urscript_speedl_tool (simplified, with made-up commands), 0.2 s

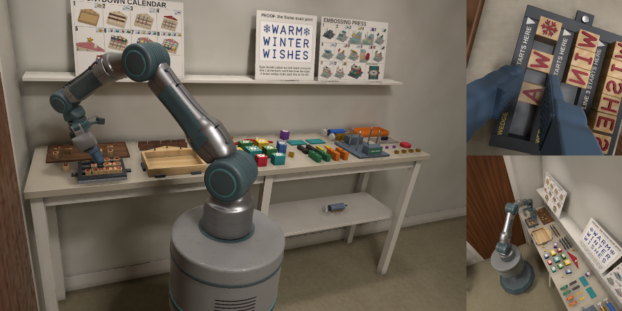R -452 568 1219, 35 93 13, 37 -1 -93, 23. Base. Camera 609, 3 38 92, 100 -9 0

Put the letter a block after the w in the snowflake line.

speedl(in_tool([0.031, 0.000, 0.014, 0.00, 0.00, 0.00]), a=5)
rq_move(201)
set_base([0.000, 0.000, 0.00])
